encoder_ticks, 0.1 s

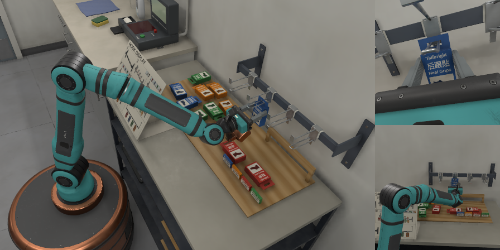R joints 52 10 108 133 53 41, 674 -577 222, 94 -26 20, -27 -96 0, 56. Base. Camera -208 -1056 1031, 51 51 -69, 72 -69 3
2642,2160,3276,3560,2650,2516,56,0,0,2048

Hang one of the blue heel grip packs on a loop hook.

2642,2161,3275,3558,2649,2517,69,0,0,2048
